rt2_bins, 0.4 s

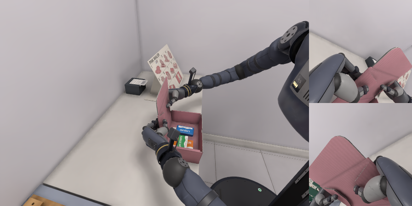R 534 -67 161, 9 99 -14, 100 -9 0, 0, tips 15 35 123, 20 47 124, 4 46 123, -12 54 120, -27 49 110. L 533 40 160, -2 -99 -14, -100 2 0, 2, tips 16 -27 123, 21 -45 124, 4 -44 124, -12 -47 121, -27 -49 109. Base. Camera 413 461 543, 25 -79 -56, -96 -28 -4

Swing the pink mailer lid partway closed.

0 131 130 128 128 128 128 255 128 128 128 128 128 128 128 128 128 128 128 128 128 128 128 132 131 128 128 128 128 255 128 128 128 128 127 128 128 128 128 128 128 128 128 128 128 128 128 128
